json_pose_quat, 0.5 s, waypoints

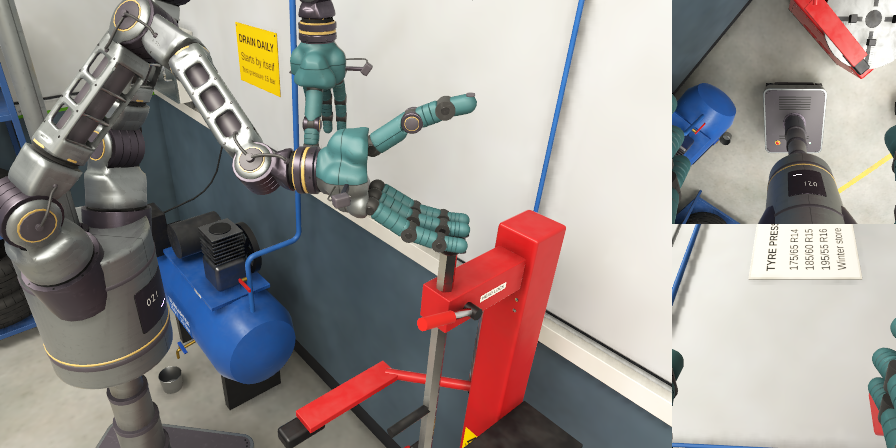R 941 -271 1748, 100 -6 6, 6 0 -100, 197, tips 0 -119 232, 37 117 235, 0 106 239, -37 108 238. L 645 94 1655, 0 0 -100, 0 -100 0, 202, tips 0 120 232, 37 -117 234, 0 -117 234, -37 -117 234. Camera 863 -1079 2112, -13 85 -50, 99 15 -1
{"right": {"position": [0.941, -0.271, 1.748], "rotation": [0.499, -0.470, 0.500, -0.529], "gripper": 0.197, "thumb": [0.000, -0.119, 0.232], "index": [0.037, 0.117, 0.235], "middle": [0.000, 0.106, 0.239], "ring": [-0.037, 0.108, 0.238]}, "left": {"position": [0.645, 0.094, 1.655], "rotation": [0.000, -1.000, 0.000, 0.000], "gripper": 0.202, "thumb": [0.000, 0.120, 0.232], "index": [0.037, -0.117, 0.234], "middle": [0.000, -0.117, 0.234], "ring": [-0.037, -0.117, 0.234]}}

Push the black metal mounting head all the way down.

{"right": {"position": [0.946, -0.271, 1.638], "rotation": [0.494, -0.472, 0.501, -0.531], "gripper": 0.202, "index": [0.037, 0.116, 0.235], "middle": [0.000, 0.136, 0.225], "ring": [-0.037, 0.135, 0.226]}, "left": {"position": [0.647, 0.094, 1.654], "rotation": [0.001, -1.000, 0.000, 0.000]}}
